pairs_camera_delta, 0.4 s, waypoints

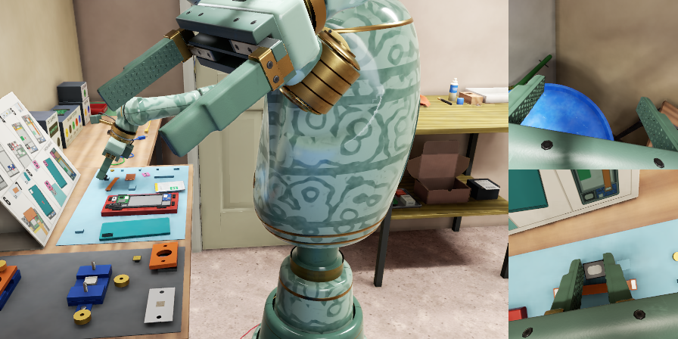R -438 10 1299, -51 82 26, -11 -37 92, 25. L -77 -42 320, -72 64 -27, -57 -33 75, 110. Base. Camera 531, 1 -93 -37

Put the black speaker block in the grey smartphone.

R: position x=+119 y=+19 z=-87 rotation rx=+0.0 ry=+0.0 rz=-0.1 grip=-6 | L: position x=+0 y=+0 z=+0
